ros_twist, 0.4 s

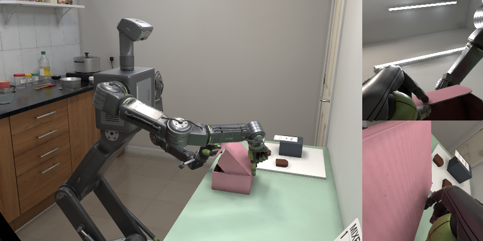R 598 -1 72, 9 3 -100, -1 100 3, 42, tips 15 8 125, 15 87 126, 7 43 74, -10 41 65, -22 39 59. L 441 11 134, 81 -57 12, 13 -2 -99, 0, tips 13 -37 124, 16 -56 126, 7 -45 63, -10 -43 56, -22 -41 51. Base. Camera 703 -1412 662, -28 92 -27, 95 30 2

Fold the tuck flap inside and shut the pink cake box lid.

right_twist: {linear: {x: 0.000, y: 0.000, z: 0.000}, angular: {x: 0.00, y: 0.00, z: 0.00}}
right_gripper: {position: 0.024}
right_thumb: {thumb_x: -0.005, thumb_y: 0.035, thumb_z: -0.004}
right_index: {index_x: -0.001, index_y: -0.033, index_z: -0.003}
right_middle: {middle_x: 0.000, middle_y: 0.000, middle_z: -0.006}
right_ring: {ring_x: 0.000, ring_y: 0.000, ring_z: -0.008}
right_little: {little_x: 0.001, little_y: 0.000, little_z: -0.006}
left_twist: {linear: {x: -0.015, y: 0.018, z: 0.004}, angular: {x: -0.01, y: 0.29, z: 0.01}}
left_gripper: {position: 0.000}
left_thumb: {thumb_x: -0.013, thumb_y: 0.040, thumb_z: 0.011}
left_index: {index_x: -0.007, index_y: -0.043, index_z: 0.015}
left_middle: {middle_x: 0.000, middle_y: 0.000, middle_z: 0.000}
left_ring: {ring_x: 0.000, ring_y: 0.000, ring_z: 0.000}
left_little: {little_x: 0.000, little_y: 0.000, little_z: 0.000}
cmd_vel: {linear: {x: 0.000, y: 0.000}, angular: {z: 0.000}}
